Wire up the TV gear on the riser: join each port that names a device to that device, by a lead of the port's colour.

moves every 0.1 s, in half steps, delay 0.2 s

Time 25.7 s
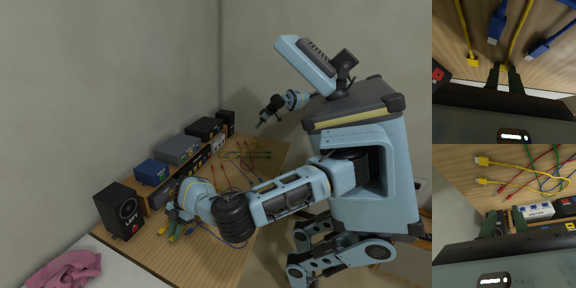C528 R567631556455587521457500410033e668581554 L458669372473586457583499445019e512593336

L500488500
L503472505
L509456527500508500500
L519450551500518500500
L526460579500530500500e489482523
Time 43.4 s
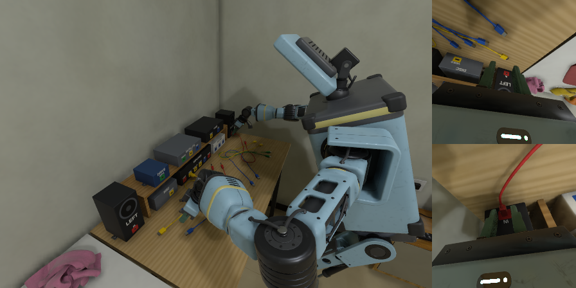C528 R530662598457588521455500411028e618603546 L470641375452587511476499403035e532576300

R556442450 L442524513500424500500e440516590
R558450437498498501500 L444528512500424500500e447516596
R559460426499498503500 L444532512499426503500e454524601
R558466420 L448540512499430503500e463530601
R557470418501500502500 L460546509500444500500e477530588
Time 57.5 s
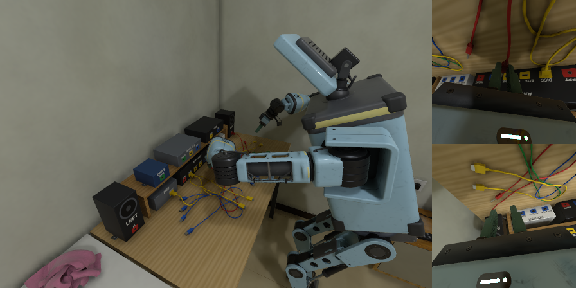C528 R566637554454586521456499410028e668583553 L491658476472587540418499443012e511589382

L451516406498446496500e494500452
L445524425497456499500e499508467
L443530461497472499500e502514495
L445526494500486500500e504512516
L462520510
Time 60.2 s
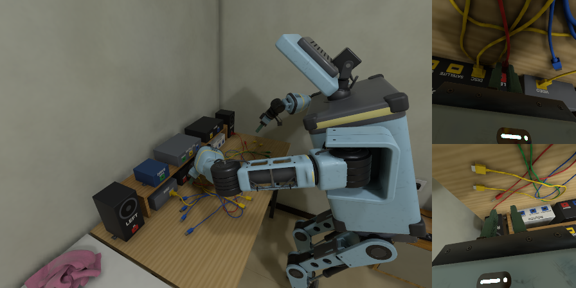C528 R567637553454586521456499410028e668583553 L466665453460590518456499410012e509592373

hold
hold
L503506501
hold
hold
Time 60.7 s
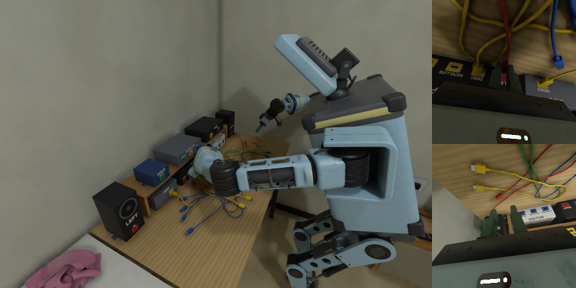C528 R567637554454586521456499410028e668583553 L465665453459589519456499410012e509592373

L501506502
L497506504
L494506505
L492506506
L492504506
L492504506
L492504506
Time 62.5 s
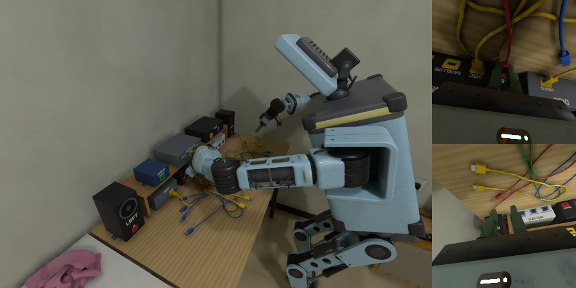C528 R567637554454586521456499410028e668583553 L462665455460590518456499410012e510593376

hold
hold
L488504508
L485504510
hold
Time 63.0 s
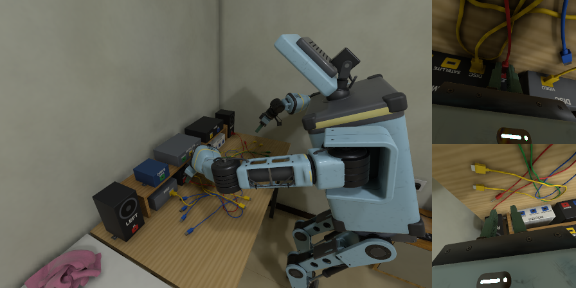C528 R567637554454586521456499410028e668583553 L461665455460590518456498410012e510593377

hold
hold
L490504507
L487504509
L485504510
L485504510
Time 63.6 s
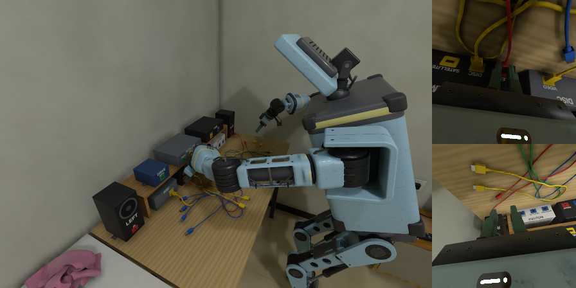C528 R567637554454586521456499410028e668583553 L460665456460590518456498410012e511593378

L483504511
hold
hold
L490504507
L496504504
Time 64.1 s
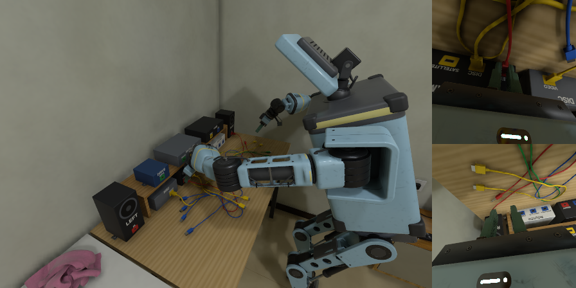C528 R567637554454586521456499410028e668583553 L460665456461590517456498410012e511593379

L503504501
L506504499
hold
hold
L500500500500500500500
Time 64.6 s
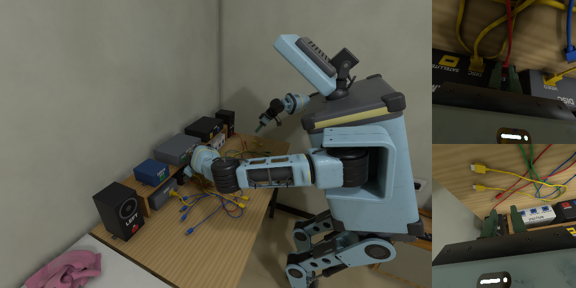C528 R566637554454586521456499410028e668583553 L460665456460590518456499410012e510593378

hold
hold
hold
L502500499500500500516
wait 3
L500498500
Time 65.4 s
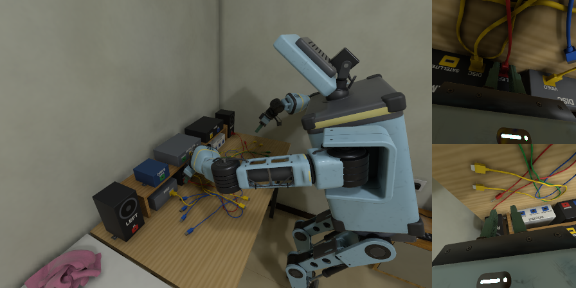C528 R566637554454586521456499410028e668583553 L460665456460590519456499410027e510593377

L507492496499500498500
L518484491
L536466482
L550452475
L566450467501500502500
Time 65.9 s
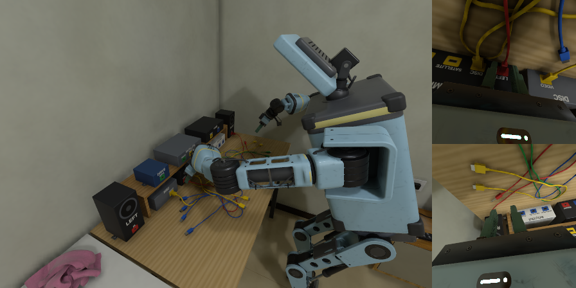C528 R566637554454586521456499410028e668583553 L463663454460590518456499410028e510592375

L579458461e491476437
L588470456501502502500e495480440
L591480455502502504500e499490445
L590486455502500504500e503498452
L584492458501500502500e503502461
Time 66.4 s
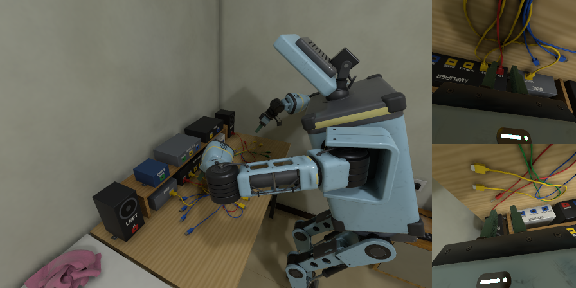C528 R566637554454586521456499410028e668583553 L483651444458589520455499411028e507586360

L572494464501500502500e504502471
L557496471e503502479
L538494481
L523500488
L511498495500500500500
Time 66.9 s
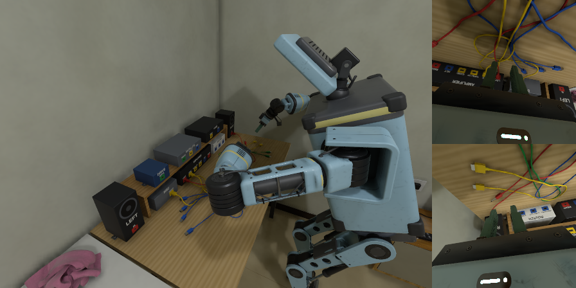C528 R566637554454586521456499410028e668583553 L502648435456587522455499411028e508586350

hold
hold
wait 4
L498502501
hold
hold
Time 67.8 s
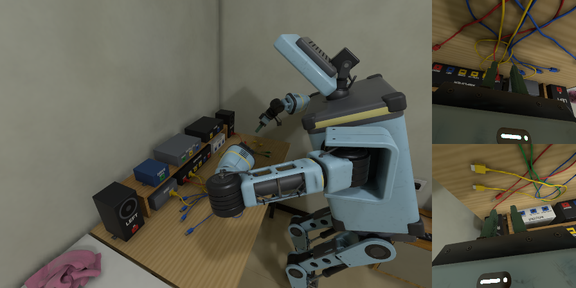C528 R566637554454586521456499410028e668583553 L504648434456587521455499411028e508586349

hold
B503500500
B514500500
B528500500
B536500500
L493504504 B534500500
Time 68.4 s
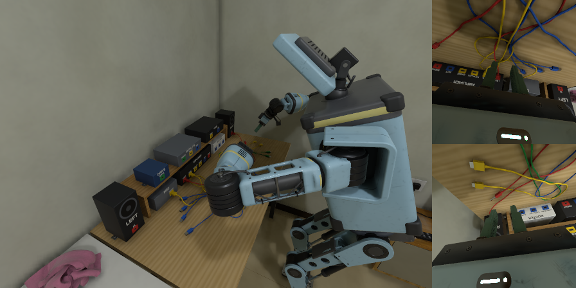C528 R564637555454586521456499410028e666583554 L501648435455587522455499411028e506587350

B521500500
hold
hold
hold
hold
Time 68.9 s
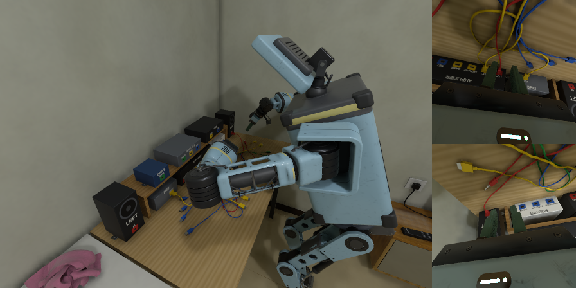C528 R552637561455587521456499410028e654583560 L490648441456587521455499411028e494586356

hold
hold
hold
L494500487500492500500
L481502471500482500500
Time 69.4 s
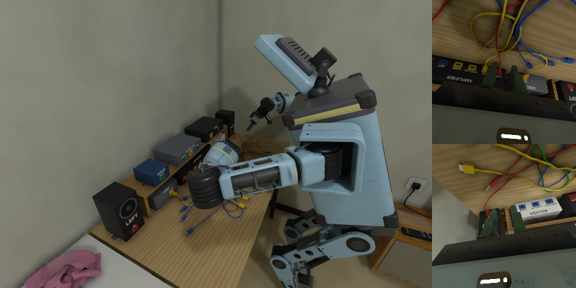C528 R553637561454586521456499410028e654583560 L490648441456587521455499411028e495586356

L469504451500462500500
L462506436500442500500
L457506432500430500500e503506492
L459504436500426500500e502504499
L463504438498426501500e501508502
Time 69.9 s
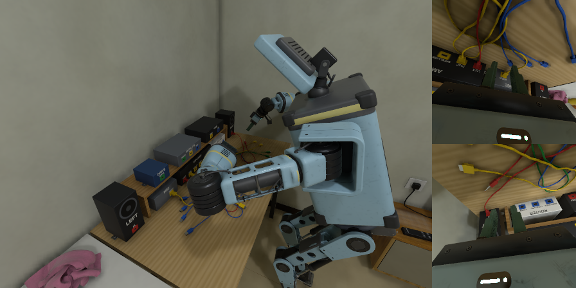C528 R553637561454586521456499410028e654583560 L483649429451587505488500401028e495588352

L465506439498424501500e502510504
L463506440498424501500e501510502
L463504438501424502500e502510499
L463514436500428500500e504512494
L463518438500432500500e505512493
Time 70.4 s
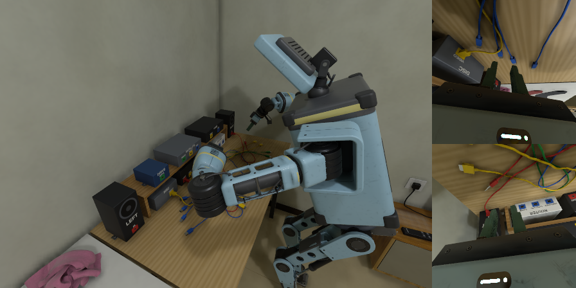C528 R553637561454586521456499410028e654583560 L473650412459587471556499417028e496590352

L468530449498446501500e505516497
L478540464498462501500e505518502
L489534483500480500500
L496522497
L500512500
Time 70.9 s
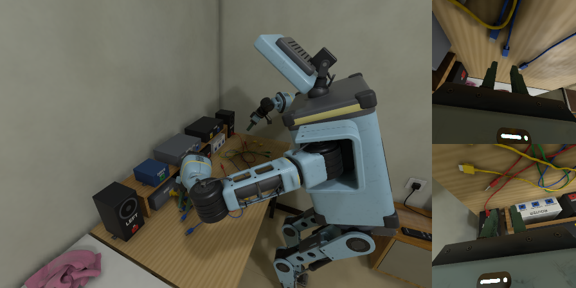C528 R553637561454586521456499410028e654583560 L465658398478586454590499455028e497594351

hold
hold
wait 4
L502500499
hold
hold
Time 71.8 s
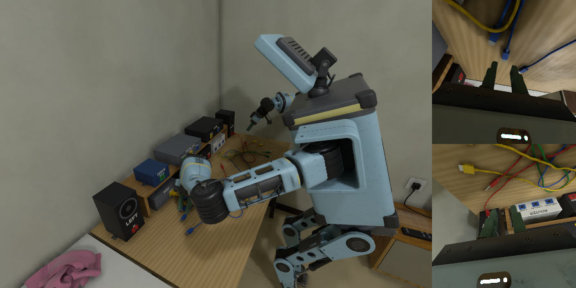C528 R553637561454586521456499410028e654583560 L465660398478586454590499456028e498595351

hold
L500510500500498500500
L500520500498496501500
L498528501498496501500
L498530501501496502500
L500528500
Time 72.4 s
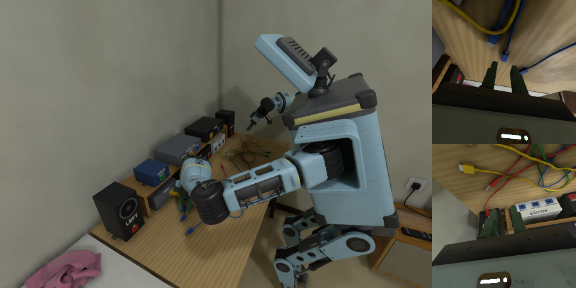C528 R553637561454586521456499410028e654583560 L465662398479586454590499457028e498597352

L500520500
L500512500
L500508500
hold
hold
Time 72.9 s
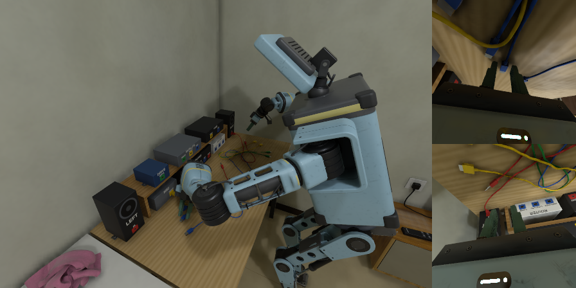C528 R553637561454586521456499410028e654583560 L465668398479586453591500459028e499600353

L500500500500500500472
hold
hold
hold
hold
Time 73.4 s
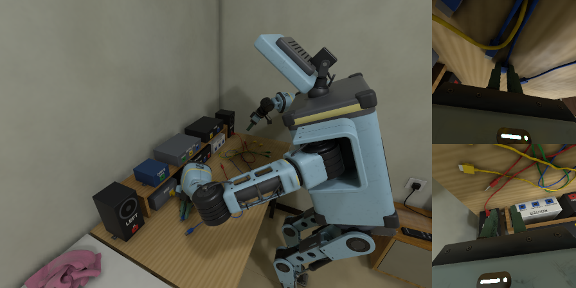C528 R553637561454586521456499410028e654583560 L465669398479586454591500459013e499600353

hold
L501486502
L503470505
L512456528500508500500e490478512
L522450554499518498500
L531460581499528498500
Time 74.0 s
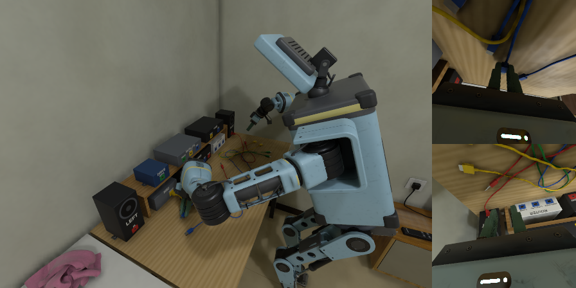C528 R553637561454586521456499410028e654583560 L465665399478586454591500458013e498599353

L537480593498536501500
L541492600498544501500e495500567
L540496603500548500500e498496568
L541498605500552500500e502498566
L542500602500554500500e505498564
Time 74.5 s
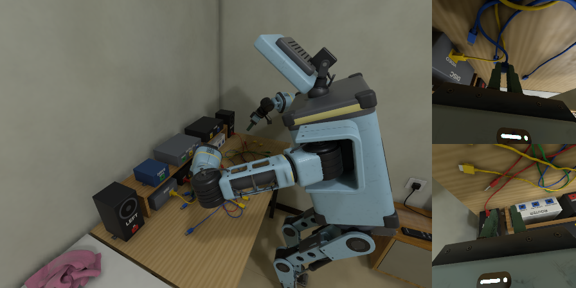C528 R553637561454586521456499410028e654583560 L474657423465586462572499431013e496596366

L541500605500558500500e506496562
L541496605500560500500e508492561
L543498604500560500500e510494560
L542498607502560499500e512492559
L543500608502558499500e516492559
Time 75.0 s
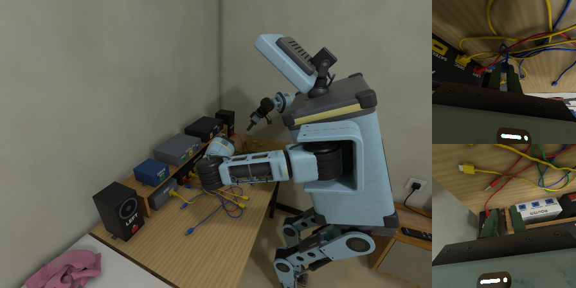C528 R553637561454586521456499410028e654583560 L486657451450586485527499404013e497595384

L543498608500554500500e519492560
L542502607501550502500e524494562
L539506606502546499500e528498560
L526512601502540499500e531502558
L510524591502532499500e534510555
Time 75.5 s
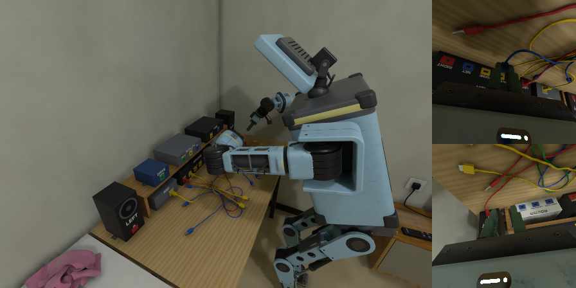C528 R553637561454586521456499410028e654583560 L497657481449586511476498403013e502593401

L487528569503520501500e529512539
L470526544503510501500
L470520524
L479510511
L491504504500500500500
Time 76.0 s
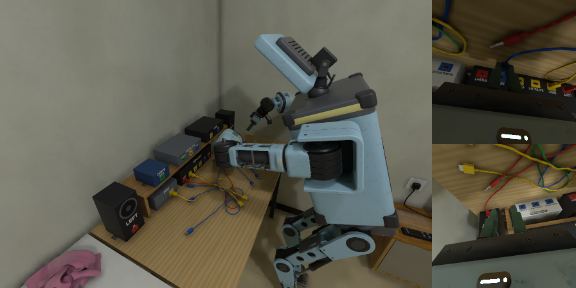C528 R553637561454586521456499410028e654583560 L496664500453586522456499410013e510595414

L496502502
hold
hold
L492500502
L486500503
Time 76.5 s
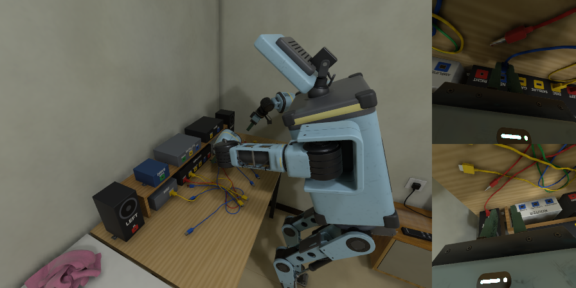C528 R553637561454586521456499410028e654583560 L494665501453586522455499410013e512596415

L484500504
L483500502
L484500504
L486500503
L489500505
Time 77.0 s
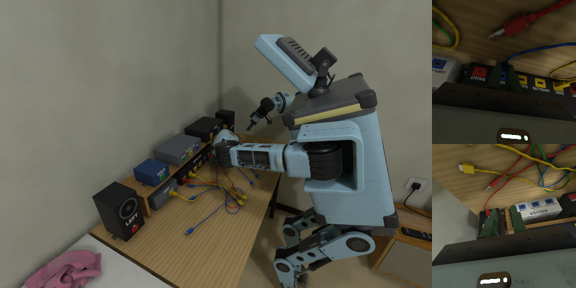C528 R553637561454586521456499410028e654583560 L490665501453586522456499410013e512596415

L491500504
L491500504
L491500504
L490500507
L490500507
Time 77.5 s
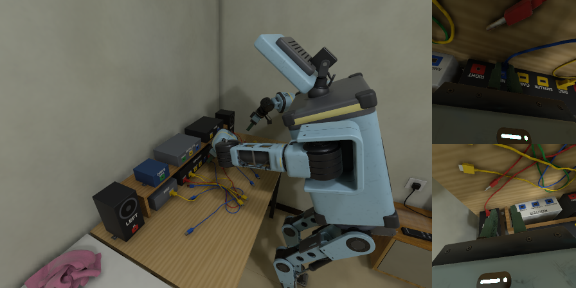C528 R553637561454586521456499410028e654583560 L487665503453586522456499410013e513596416

L491498504
L489498505
L486498507
L484498508
L484498508
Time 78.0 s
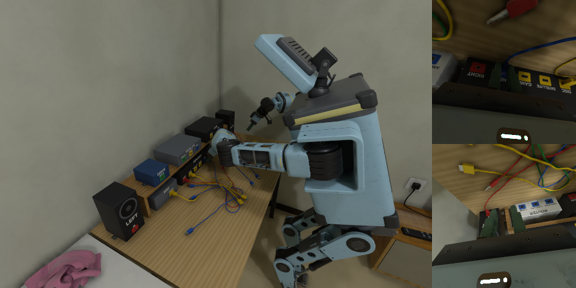C528 R553637561454586521456499410028e654583560 L485665504454586522456499410013e514596417

L480498510504500503500
L477498512
L474498511
hold
hold
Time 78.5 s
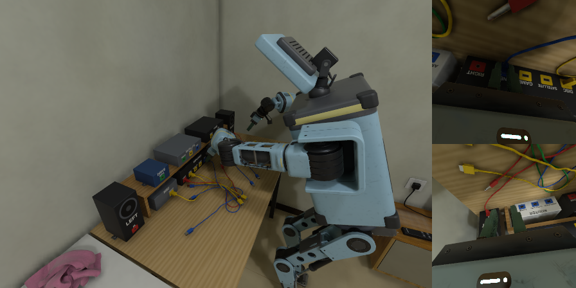C528 R553637560454586521456499410028e654583560 L484665504455587521456499410013e515596419

hold
L487498506
L493500504
L498500501
L502500499e493494495
L504500498
hold
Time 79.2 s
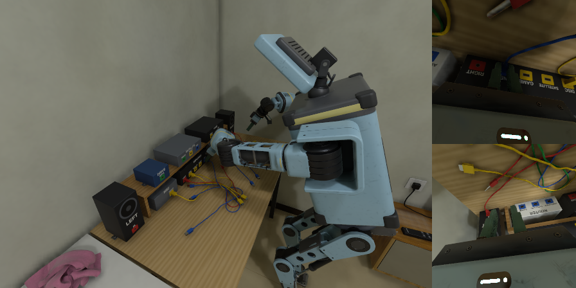C528 R553637561454586521456499410028e654583560 L484665504454586522456499410013e514597418

hold
hold
R500508504500510500500 L504498498500500500516
R497520508500524500500
R496532513500542500500 L509488496
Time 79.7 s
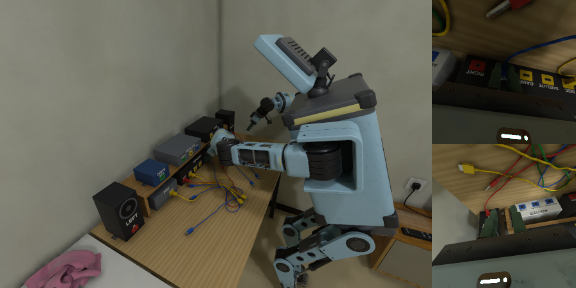C528 R553637561455586522455499411028e654583560 L484665504453585523455500411013e514596418

R495536518500560500500 L514476488
R493538517500572500500 L522458471
R495540516502576499500 L528446453497500499500
R496538515503574501500 L518448428e452466435
R496538513501572502500 L504460409e448470419
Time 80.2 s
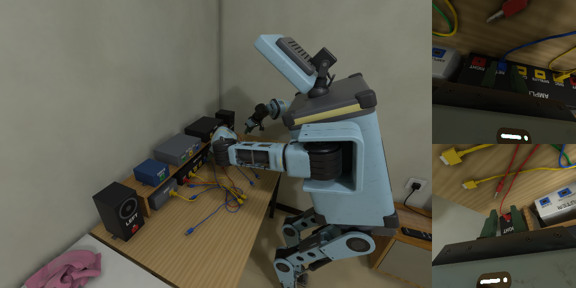C528 R551647565471587540418498443028e645595560 L488658500453585523455500411029e510593414

R496538511500560500500 L489474398e453480405
R497538508502546499500 L483484394e460486402
R497530508502526499500 L481486395e468486400
R499524503 L481490394e476486398
R501512502 L479488394497498499500e482484397
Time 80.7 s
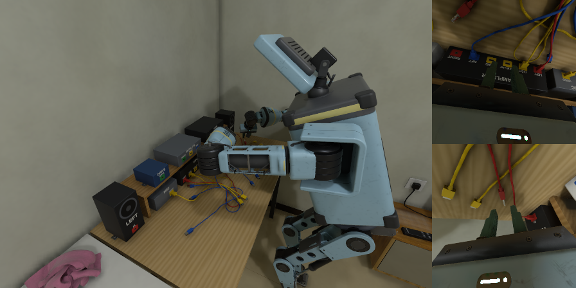C528 R550657568497587550400499495028e629609555 L487649475454586523455499411029e497586391

L479490394e489484398
R500500500 L479490394e497486394
L478488397499500498500e505484393
L481488398e514484393
L481488398e521482394
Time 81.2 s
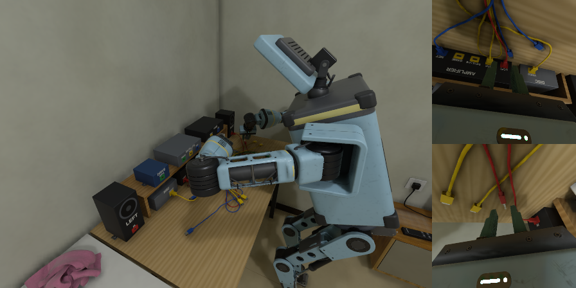C528 R550660569498587550400499496028e628611554 L482646446454586522456499410029e493583363

L480490396e530482394
L480490396e538484396
L478486397e546484399
L478490397e553484400
L478488397
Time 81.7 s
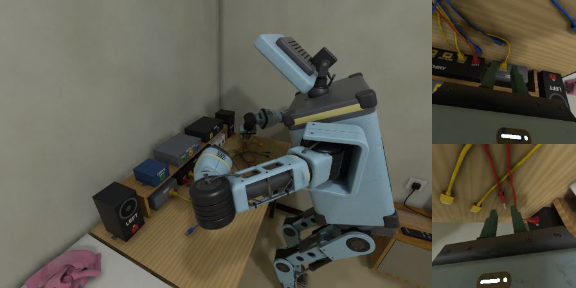C528 R550659569497587550400499496028e628610554 L476642418454586521456499410029e500578333

L481488398
L480488401
L480488407
L484490423
L488494439
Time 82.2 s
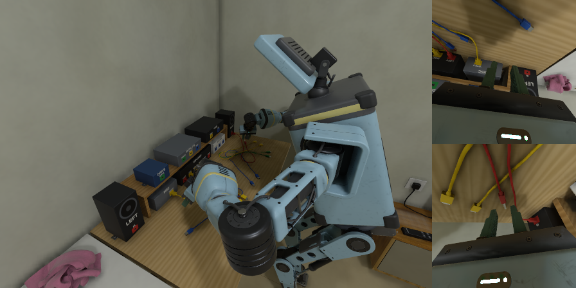C528 R550659569497587550400499496028e628611554 L471639390455587521456499410029e517575308

L491496460
L494498474
hold
L499500498
hold
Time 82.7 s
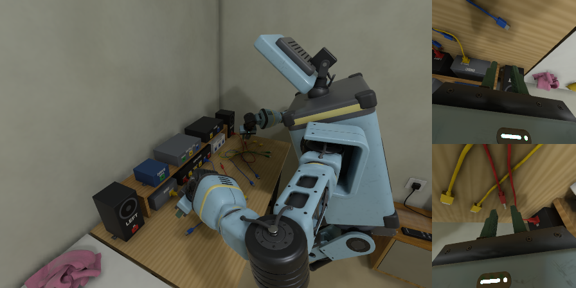C528 R550659569497587550400499496028e628611554 L468638377455587521456498410029e528574299

hold
R500510500500502500500
R501522502500504500500
R501530502498504501500 L500500500
R499530503499504503500
R501526502500504500500
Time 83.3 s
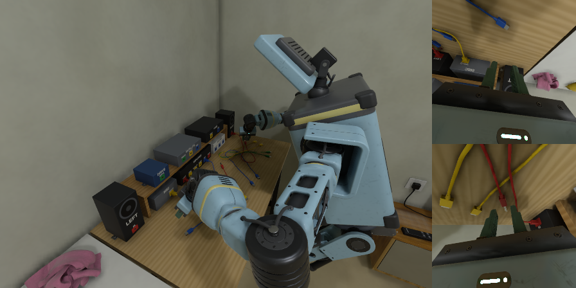C528 R551663569498587549400499498028e628612554 L468638377455587521456498410029e528574299

R500520500
R500514500e498498501
R500508500
hold
hold
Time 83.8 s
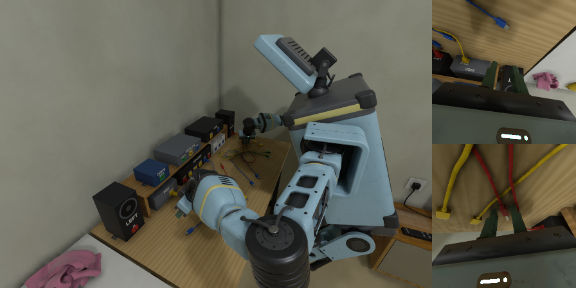C528 R551668569499587549400499500028e627614552 L468638377455587521456498410029e528574299

R500500500500500500472
hold
hold
hold
hold
hold
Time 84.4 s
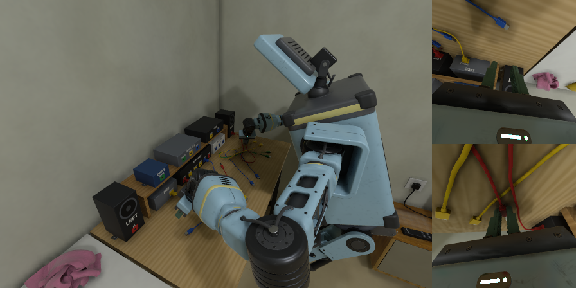C528 R550668569499587549400499500012e627613552 L468638377455587521456498410029e528574299

R499488498
R497472495500498500500
R484456477500492500500
R469450455500484500500
R453460432498474501500
R443478417497464499500
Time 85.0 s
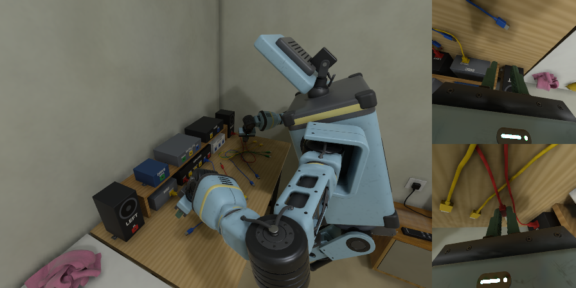C528 R548661566497587549400499496012e626612553 L468638377455587521456498410029e528574299

R438490410499456498500e455510487
R437496409497452499500e455508487
R437498409497448499500e457508486
R437498409497446499500e458508483
R437498409497446499500e454506480
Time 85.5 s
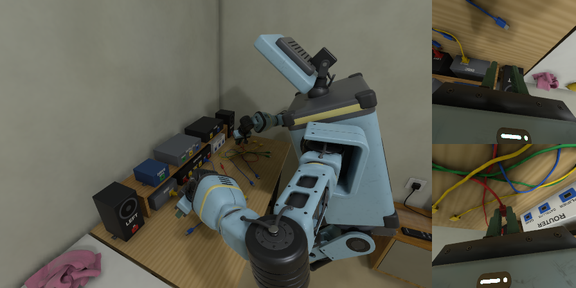C528 R532657542479588543409499459012e615614550 L468638377455587521456498410029e528574299

R436500407497448499500e451506478
R437504409497452499500e447506475
R435506414497454499500
R432516427499462498500
R432524444500470500500
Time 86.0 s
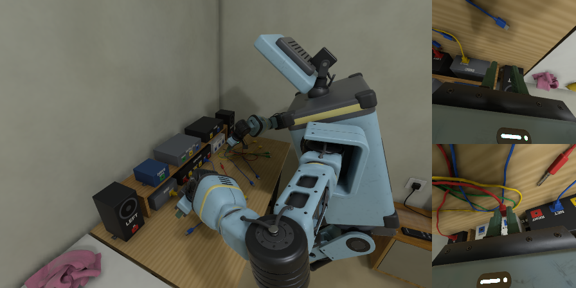C528 R515657517463589527439499421012e602616544 L468638377455587521456498410029e528574299

R438526475500482500500
R449522501498492501500
R466518508498496501500
R479510508
R492504506
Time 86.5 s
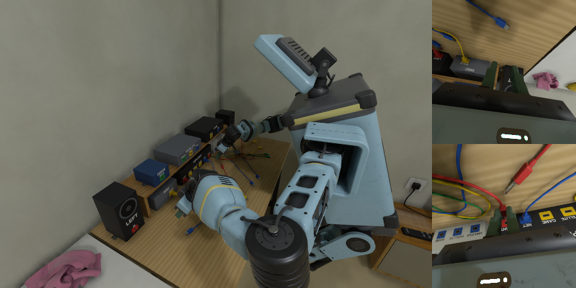C528 R499663508459589519456499410012e590618536 L468638377455587521456498410029e528574299

hold
hold
R499500503
R499500507500502500500
R498500510
R497500513
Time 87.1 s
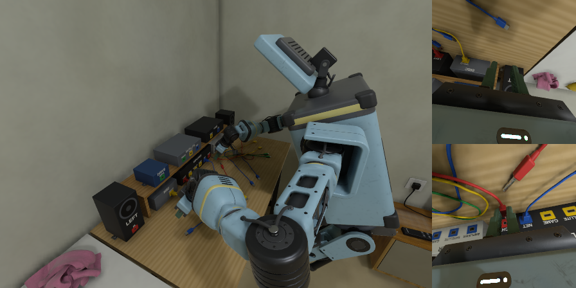C528 R497664509458589519456499410012e589618535 L468638377455587521456498410029e528574299

R496500511501500502500
R496500506
R496500504
R491500504
R489500505
